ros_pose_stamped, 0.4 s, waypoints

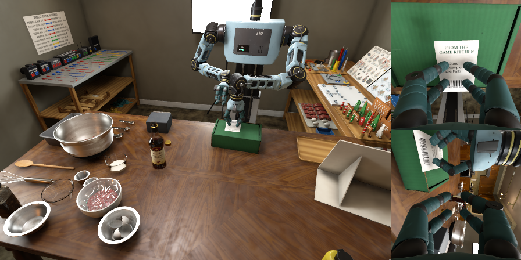R 376 -117 1056, 97 3 -26, 26 1 97, 15, tips 18 -15 131, 19 15 131, -19 15 131, -19 -15 131. L 468 -20 990, 0 1 -100, 3 -100 -1, 24, tips 18 20 131, 19 -20 131, -19 -20 131, -19 20 131. Base. Camera 1423 59 1581, -79 -24 -56, -29 96 -1
right_pose: {position: {x: 0.3760, y: -0.1170, z: 1.0559}, orientation: {x: 0.553, y: 0.568, z: 0.436, w: 0.425}}
right_gripper: {position: 0.0147}
right_thumb: {thumb_x: 0.0185, thumb_y: -0.0154, thumb_z: 0.1309}
right_index: {index_x: 0.0186, index_y: 0.0155, index_z: 0.1311}
right_middle: {middle_x: -0.0186, middle_y: 0.0154, middle_z: 0.1310}
right_ring: {ring_x: -0.0186, ring_y: -0.0153, ring_z: 0.1307}
left_pose: {position: {x: 0.4683, y: -0.0204, z: 0.9901}, orientation: {x: -1.000, y: -0.015, z: -0.002, w: 0.003}}
left_gripper: {position: 0.0236}
left_thumb: {thumb_x: 0.0184, thumb_y: 0.0201, thumb_z: 0.1312}
left_index: {index_x: 0.0186, index_y: -0.0197, index_z: 0.1312}
left_middle: {middle_x: -0.0186, middle_y: -0.0200, middle_z: 0.1311}
left_ring: {ring_x: -0.0186, ring_y: 0.0199, ring_z: 0.1310}
base: {forward: 0.0000, left: 0.0000, turn_left: 0.000}

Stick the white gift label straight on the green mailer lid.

right_pose: {position: {x: 0.3751, y: -0.1176, z: 1.0558}, orientation: {x: 0.553, y: 0.569, z: 0.436, w: 0.425}}
right_gripper: {position: 0.0152}
right_thumb: {thumb_x: 0.0185, thumb_y: -0.0156, thumb_z: 0.1309}
right_index: {index_x: 0.0186, index_y: 0.0157, index_z: 0.1309}
right_middle: {middle_x: -0.0186, middle_y: 0.0152, middle_z: 0.1311}
right_ring: {ring_x: -0.0186, ring_y: -0.0154, ring_z: 0.1307}
left_pose: {position: {x: 0.4651, y: -0.0200, z: 0.9741}, orientation: {x: -1.000, y: -0.015, z: 0.000, w: -0.001}}
left_thumb: {thumb_x: 0.0184, thumb_y: 0.0199, thumb_z: 0.1313}
left_middle: {middle_x: -0.0186, middle_y: -0.0204, middle_z: 0.1312}
left_ring: {ring_x: -0.0186, ring_y: 0.0205, ring_z: 0.1313}
base: {forward: -0.0002, left: 0.0000, turn_left: 0.000}
